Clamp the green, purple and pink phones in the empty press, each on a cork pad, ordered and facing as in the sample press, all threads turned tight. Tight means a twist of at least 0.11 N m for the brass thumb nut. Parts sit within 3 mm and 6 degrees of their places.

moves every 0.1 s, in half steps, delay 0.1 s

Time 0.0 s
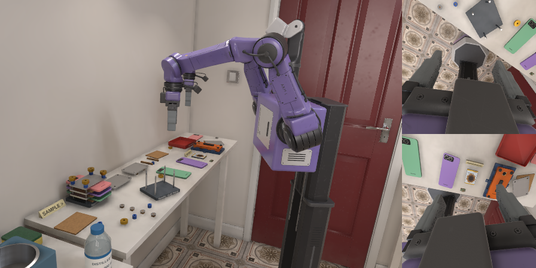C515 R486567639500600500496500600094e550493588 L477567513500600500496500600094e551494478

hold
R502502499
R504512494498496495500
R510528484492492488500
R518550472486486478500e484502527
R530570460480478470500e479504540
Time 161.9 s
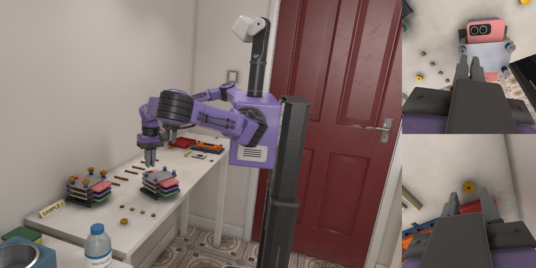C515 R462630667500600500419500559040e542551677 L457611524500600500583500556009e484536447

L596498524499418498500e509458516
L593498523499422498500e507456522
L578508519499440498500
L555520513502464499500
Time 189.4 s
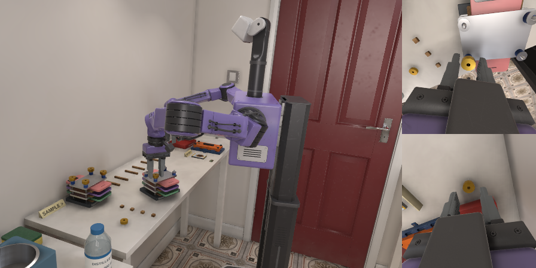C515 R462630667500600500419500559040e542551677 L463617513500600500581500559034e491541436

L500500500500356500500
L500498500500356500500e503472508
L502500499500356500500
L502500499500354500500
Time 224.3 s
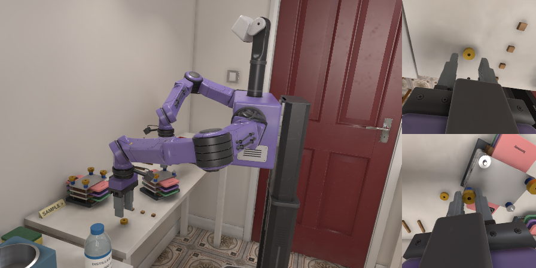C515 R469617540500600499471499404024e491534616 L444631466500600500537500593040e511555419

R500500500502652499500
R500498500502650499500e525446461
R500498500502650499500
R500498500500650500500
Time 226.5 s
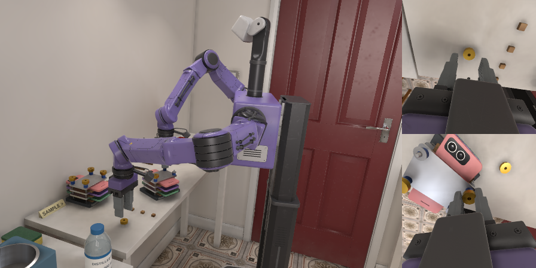C515 R469617540500600500481500598024e507508592 L444631466500600500537500593040e511555419

R502496499500404500500
R502498499500366500500
R500502500500356500500e459540557
R498502501501352502500
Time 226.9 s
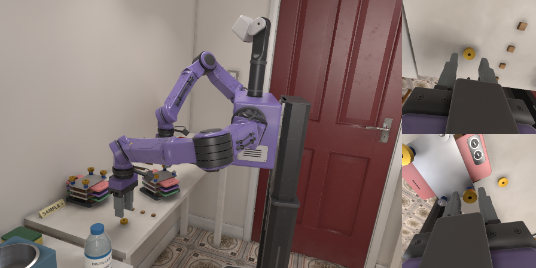C515 R469617540500600500434501575034e504511597 L444630466500600500536500593040e511555419

R498500501501352502500
R500500500500350500500e464554554
R500500500500350500500
R500500500500352500500
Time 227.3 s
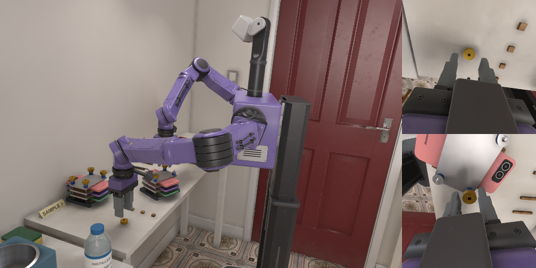C515 R469617540500600500400500508034e498518606 L444631466500600500537500593040e511555419

R499500503500352500500e473558542
R501500502500352500500
R500500500500352500500e479562536
R500500500498350501500
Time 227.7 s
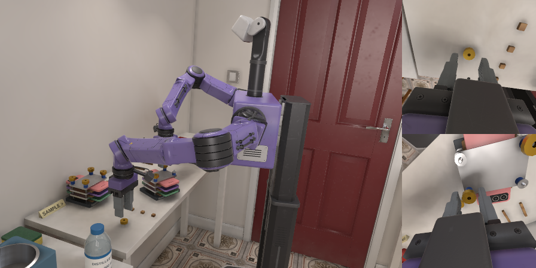C515 R469617540500600500437500422034e493528613 L444630466500600500537500593040e511555419

R500500500498350501500
R500500500500350500500e486558522
R500500500500352500500
R500500500500352500500e490558521
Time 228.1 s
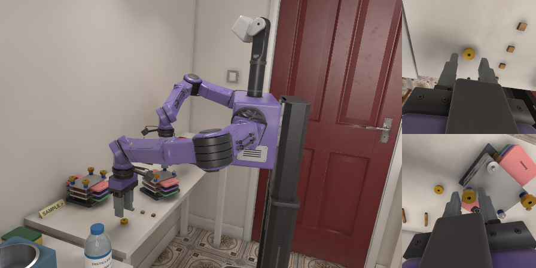C515 R469617540500600500520500402034e490538618 L444630466500600500537500593040e511555419

R500500500500360500500
R501500502500398500500
hold
R500500500
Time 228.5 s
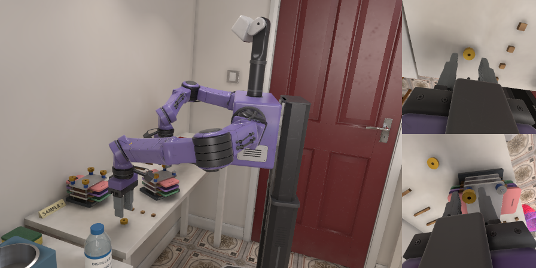C515 R469617540500600500580500440034e488546620 L444631466500600500537500593040e511555419

hold
hold
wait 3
R501502502
hold
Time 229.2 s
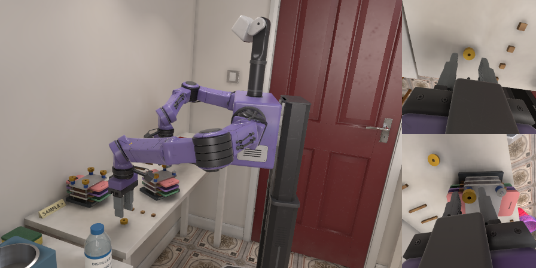C515 R469617540500600500582500443034e488547620 L444631466500600500537500593040e511555419

hold
hold
R500500500498548501486e502490499
R500500500498598501500
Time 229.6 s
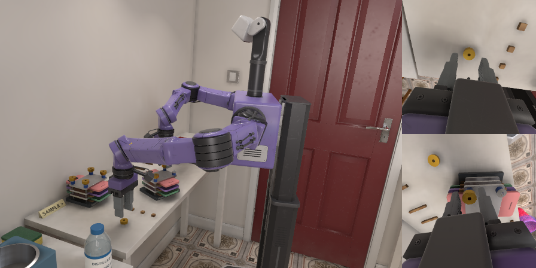C515 R469617540500600500582500443034e488547620 L444631466500600500537500593040e511555419

R500500500500634500500e507454488
R500498500500646500500
R500498500500650500500e511444480
R500498500500652500500
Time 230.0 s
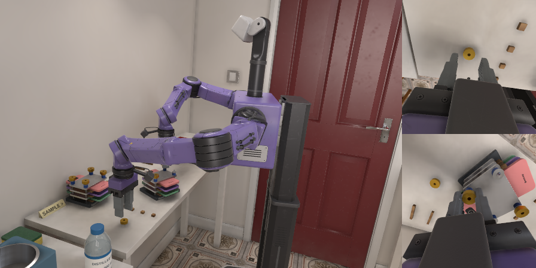C515 R469618540500600500521500402025e489541619 L444630466500600500536500593040e511555419

R500498500500652500500e515444475
R500498500500652500494
R500498500500652500500
R500498500500652500500e523442463
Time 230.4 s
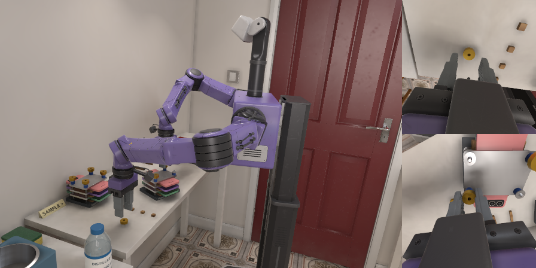C515 R469618540500600500447500415024e492531615 L444630466500600500537500593040e511555419

R500498500500652500500
R500498500500652500500
R500498500502652499500e531446452
R500498500502650499500
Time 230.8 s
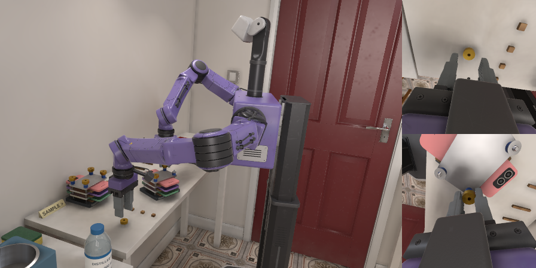C515 R469618540500600499401500488024e496521608 L444631466500600500537500593040e511555419

R500498500500650500500
R500498500500652500500e539456444
R502498499500652500500
R500498500500644500500
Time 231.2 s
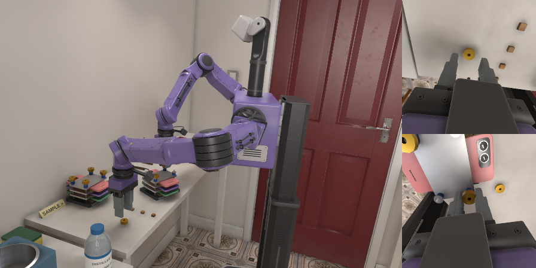C515 R469618540500600500436500577024e502513599 L444631466500600500537500593040e511555419

R500498500500602500500
hold
R500498500500520500500
hold
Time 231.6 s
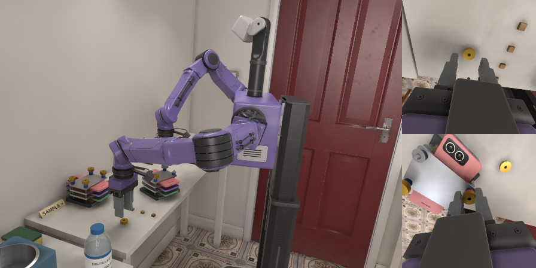C515 R469618540500600500485500599024e507508591 L444631466500600500537500593040e511555419

hold
hold
R502498499500450500510
R502498499500402500500e470522545
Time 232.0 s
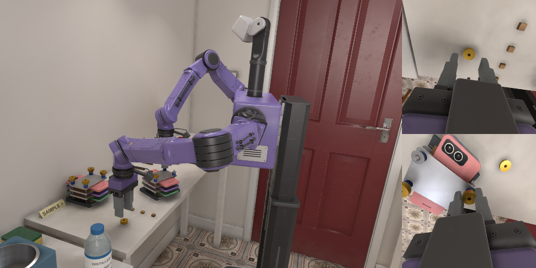C515 R469618540500600500487500599024e508508591 L444631466500600500537500593040e511555419

R501500502500366500500
R499500503501354502500
R498500501501352502500e460544559
R500500500500352500500
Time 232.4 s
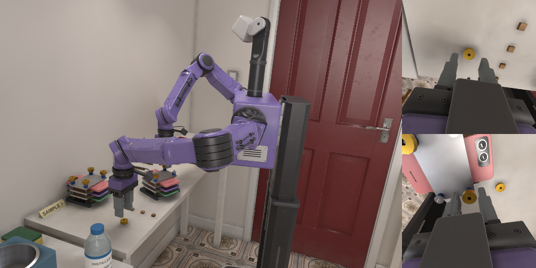C515 R469618540500600500422500563034e502512599 L444631466500600500536500593040e511555419

R500500500500352500500
R498500501500352500500e468554549
R500500500500350500500
R500500500500352500500e473560542
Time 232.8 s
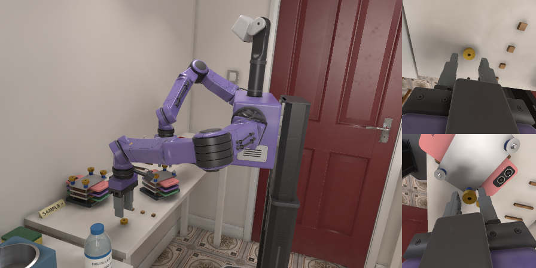C515 R469617540500600500402500481034e496521608 L444631466500600500537500593040e511555419

R500500500500352500500
R500500500498352501500
R500500500498350501500e483558531
R500500500498350501500
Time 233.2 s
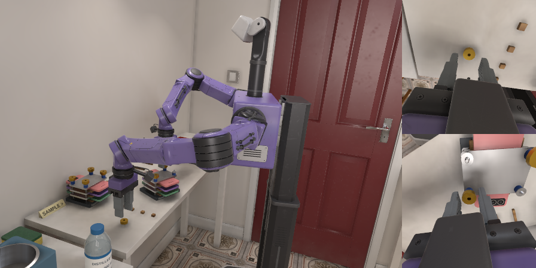C515 R469617540500600500451500413034e492531614 L444631466500600500537500593040e511555419

R501500502501350502500e485562525
R499500503501352502500
R500502500500352500500
R498500501500360500500e492556513
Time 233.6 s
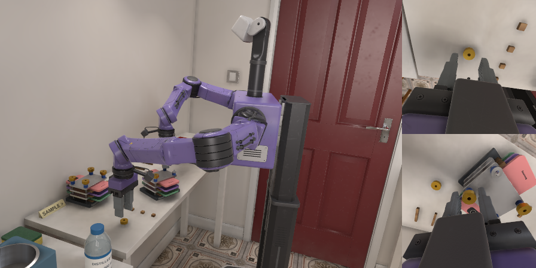C515 R469617540500600500525500403034e489541619 L444630466500600500537500593040e511555419

R500500500500398500500
hold
hold
hold
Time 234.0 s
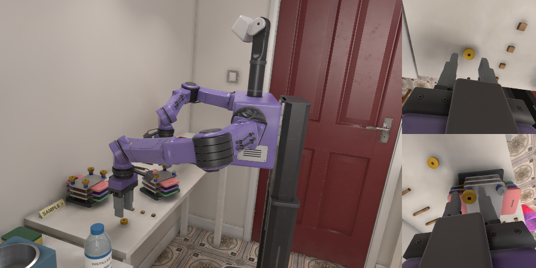C515 R469617540500600500579500439034e488548621 L444631466500600500537500593040e511555419

hold
R500500500500500500500
hold
R500500500500524500481
R500500500500570500500
R500500500500612500500e505458489
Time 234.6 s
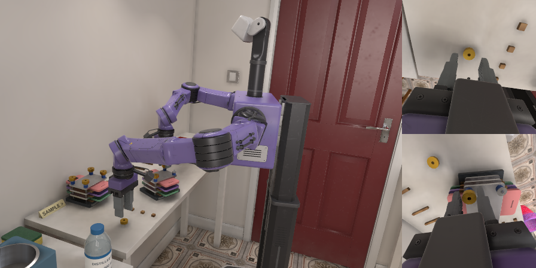C515 R469618540500600500578500437023e488548620 L444631466500600500537500593040e511555419

R500500500500634500500
R500500500500642500500e510448486
R500500500500644500500
R500500500500646500500e514444478
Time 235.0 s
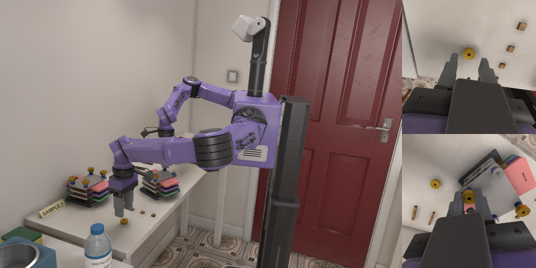C515 R469618540500600500519500402023e489540618 L444630466500600500537500593040e511555419

R500500500500646500500
R500500500500644500500e518446473
R500500500500644500500
R500500500500644500500e521448466
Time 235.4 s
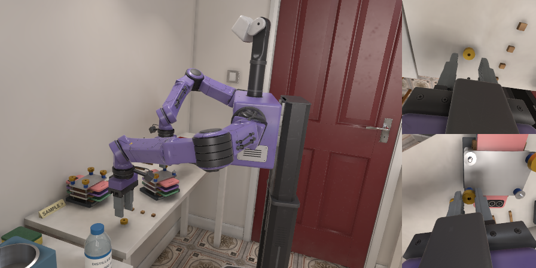C515 R469618540500600500439500421023e492530614 L444631466500600500537500593040e511555419

R500500500500644500500
R500500500500644500500
R500500500500646500500e529450454
R500500500500646500500
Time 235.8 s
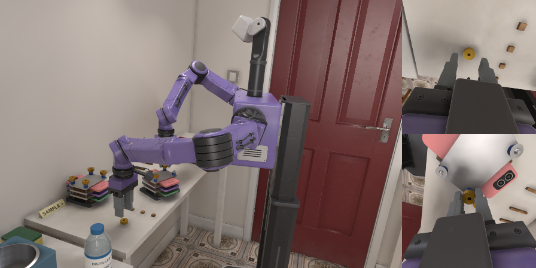C515 R469618540500600499402500482023e496521608 L444630466500600500537500593040e511555419

R500500500500646500500
R500500500500644500500
R500500500500644500500e537462444
R500500500500618500500
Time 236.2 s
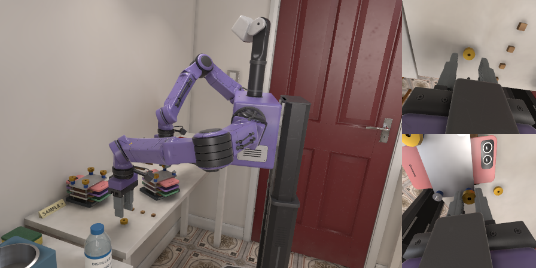C515 R469618540500600500429500570023e502513599 L444631466500600500537500593040e511555419

R500500500500574500500
hold
hold
R500498500500502500500
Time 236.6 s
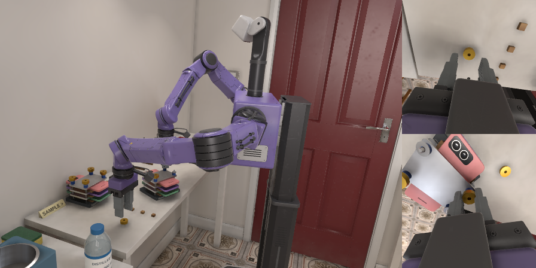C515 R469618540500600500474500596023e506509594 L444631466500600500537500593040e511555419

hold
R500498500500492500511
R500500500500452500500
R500500500500406500500
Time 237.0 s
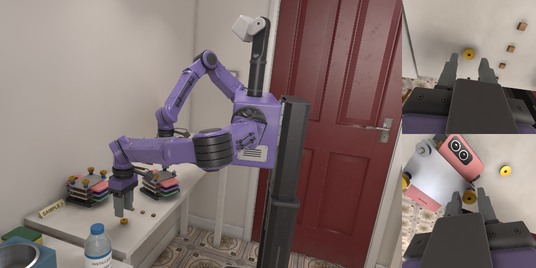C515 R469618540500600500472500596034e506509593 L444631466500600500537500593040e511555419

R500500500500370500500e463538552
R500500500500356500500
R498500501500352500500
R499500503501352502500e464552554
